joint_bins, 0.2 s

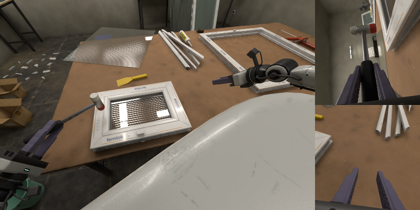R joints 89 123 -109 116 -104 28 8, 357 -592 135, 69 -12 -71, -17 -99 0, 44. L joints 71 58 -120 95 -108 -46 -92, 545 160 137, 68 -74 2, 3 0 -100, 30. Torso joints 392. Base. Head -34 52. Camera 133 -42 554, 51 -35 -78, -56 -83 0

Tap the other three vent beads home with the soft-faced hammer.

128 128 128 128 128 128 128 87 128 128 128 128 128 142 119 0 128 128 128 128 128 128
